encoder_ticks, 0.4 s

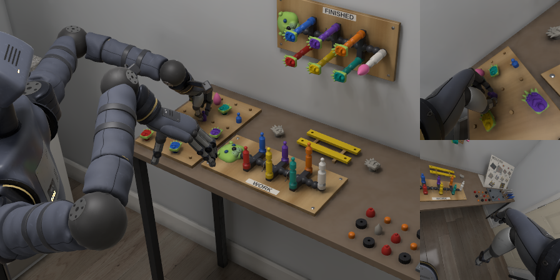R joints 124 36 -81 117 91 -97 81, 433 -88 324, 0 0 -100, 100 0 0, 96, tips 15 -12 123, 21 106 124, 4 106 125, -13 107 122, -28 104 102. L joints 96 83 -107 111 49 -76 89, 483 501 37, 0 0 -100, -61 -80 0, 6, tips 15 -31 124, 15 -61 126, 7 -44 74, -10 -40 66, -22 -39 59. Torso joints 588. Base. Camera 485 -1261 1205, 1 81 -58, 100 -5 -7
3462,2460,1121,3384,3087,942,2971,96,15,-12,123,21,106,124,4,106,125,-13,107,122,-28,104,102,3142,2994,831,3306,2607,1185,3056,6,15,-31,124,15,-61,126,7,-44,74,-10,-40,66,-22,-39,59,588,0,0,2048

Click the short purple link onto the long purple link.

3462,2460,1121,3383,3086,943,2970,96,15,-12,123,21,106,124,4,106,125,-13,107,122,-28,104,102,3186,2979,890,3315,2661,1098,3014,0,16,-44,120,18,-48,121,7,-44,71,-10,-40,63,-21,-40,57,588,0,0,2048
